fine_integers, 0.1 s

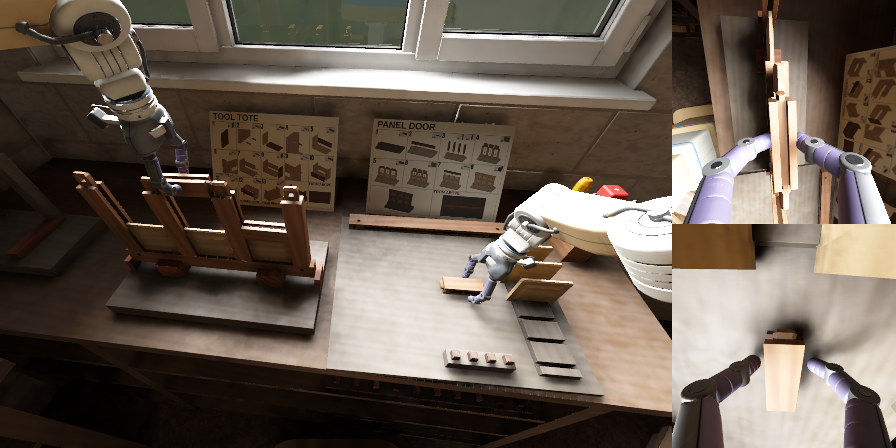R 490 -346 31, 1 21 -98, -100 9 0, 50, tips 0 -33 146, 0 33 147. L 533 295 340, 17 4 -99, 98 -9 16, 19, tips 0 17 145, 0 -19 146. Base. Head 0 46. Camera 98 -1 669, 69 0 -72, 0 -100 0
49010,-34559,3082,-20078,22000,2211,4993,0,-3331,14612,0,3323,14694,53293,29505,34032,22431,20628,2262,1936,0,1726,14477,0,-1871,14591,0,0,0,-15,7996

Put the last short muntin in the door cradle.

49072,-34589,3095,-20052,22004,2167,5001,0,-3301,14598,0,3395,14674,53261,29548,32845,22490,20674,2166,482,0,-1285,12873,0,2579,11767,-2,-2,-3,-19,7997
